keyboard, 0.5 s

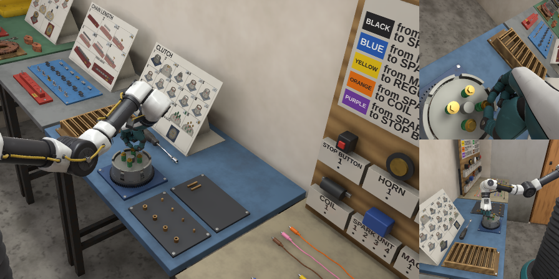R -192 897 1223, 6 100 -4, -81 7 59, 0, tips 17 35 106, 19 56 108, 6 43 71, -10 41 63, -22 39 57. Base. Camera 1852, 4 57 82, 100 -7 0

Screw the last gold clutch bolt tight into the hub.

> d1 s2 e54 thumb 1 4 -2 index 1 -4 -2 middle 0 1 -3 ring 0 0 -3 little 0 1 -3
